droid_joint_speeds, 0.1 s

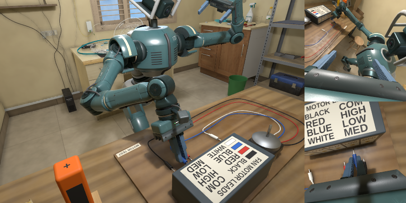R joints 62 46 -43 88 -124 91 26, 595 -325 63, 42 0 -91, 0 -100 0, 10. L joints 87 65 -22 117 -33 90 13, 243 183 384, -1 -83 -56, -93 -20 31, 110. Torso joints 259. Base. Camera 867 -602 460, -72 49 -49, 58 81 -4

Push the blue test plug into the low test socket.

[0.02, -0.03, -0.01, -0.07, -0.01, -0.02, -0.03, 1.00, 0.00, 0.00, 0.00, 0.00, 0.00, 0.00, 0.00, 0.00, 0.000, 0.000, 0.000, 0.00]
